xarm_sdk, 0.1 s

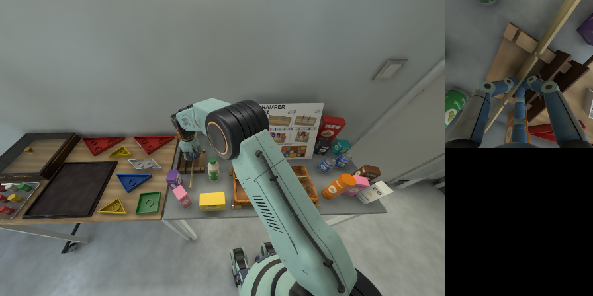R 523 291 847, 0 0 -100, 11 99 0, 1, tips 0 -10 146, 7 5 145, -5 5 146. Base. Camera 49 200 1490, 62 -9 -78, -14 -99 0
arm.set_servo_cartesian([523.5, 291.1, 846.7, -179.8, 0.1, 173.7])
arm.set_gripper_position(6)
arm.move_thumb(0.0, -9.9, 146.3)
arm.move_index(6.5, 5.1, 145.0)
arm.move_middle(-5.2, 5.0, 145.6)
base.move(0.0, 0.0, 0.0)

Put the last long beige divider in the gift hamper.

arm.set_servo_cartesian([523.5, 291.1, 848.7, -179.8, 0.1, 173.7])
arm.set_gripper_position(55)
arm.move_thumb(0.0, 9.3, 135.6)
arm.move_index(-11.1, -7.6, 131.5)
arm.move_middle(12.4, -8.8, 131.0)
base.move(-0.2, -0.1, 0.0)
